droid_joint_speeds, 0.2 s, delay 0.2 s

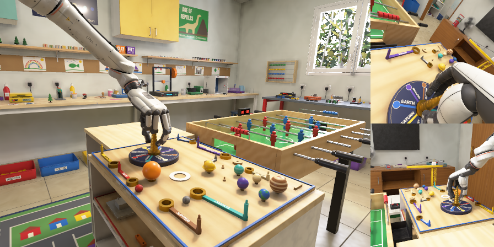R joints -18 29 98 -64 67 90, 662 57 862, -1 0 -100, 45 -89 0, 33, tips 21 40 177, 34 94 178, 8 94 178, -14 56 90, -31 55 83. Torso joints 452. Base. Camera 292 -677 1101, 56 80 -21, 82 -57 2

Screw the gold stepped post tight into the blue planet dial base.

[0.27, -0.21, 0.42, 0.05, -1.25, -0.62, 0.76, 0.000, 0.000, 0.000, 0.000, 0.000, 0.000, 0.000, 0.000, 0.000, -0.002, 0.003, 0.005, 0.000, 0.000, 0.000, 0.000, 0.000, 0.000, 0.00]
